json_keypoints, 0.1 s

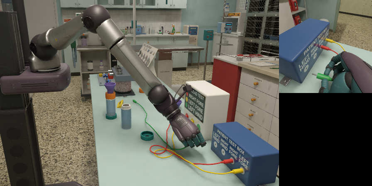R 632 -436 44, 53 6 -85, 10 -100 -1, 1, tips 18 34 106, 19 56 108, 7 45 62, -10 43 56, -22 42 51. Base. Camera 261 -1123 486, 20 93 -31, 98 -21 0
{"arm": {"points": [568.1, -442.9, 145.6, 630.7, -425.6, 44.1, 632.7, -446.9, 44.0], "thumb": [17.5, 34.1, 106.4], "index": [19.2, 56.1, 108.3], "middle": [6.8, 45.0, 62.5], "ring": [-10.1, 43.0, 56.0], "little": [-21.8, 41.5, 50.9]}, "base": [0.0, 0.0, 0.000]}

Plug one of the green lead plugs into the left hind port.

{"arm": {"points": [573.4, -447.1, 132.5, 637.1, -435.9, 31.0, 637.3, -455.9, 30.8], "thumb": [18.5, 42.2, 102.4], "index": [20.2, 48.1, 103.3], "middle": [6.8, 44.3, 62.8], "ring": [-10.3, 43.3, 55.8], "little": [-21.4, 41.5, 51.0]}, "base": [-0.1, -0.1, 0.000]}
